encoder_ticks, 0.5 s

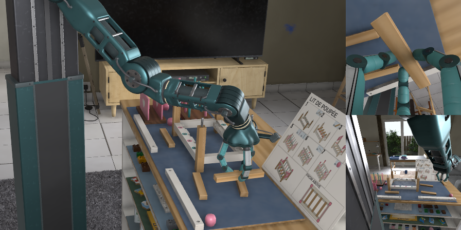R joints -30 43 50 39 -82 104, 513 329 124, 0 0 -100, 25 -97 0, 28, tips 0 -21 150, 22 13 152, -17 10 150. Torso joints 745. Base. Camera 1488 -546 795, -78 51 -36, 54 84 4
1707,2535,2613,2488,1115,3229,28,0,-21,150,22,13,152,-17,10,150,745,0,0,2048

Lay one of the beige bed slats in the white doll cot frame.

1670,2487,2766,2475,1055,3322,13,0,-17,149,11,6,148,-10,6,147,745,0,0,2048
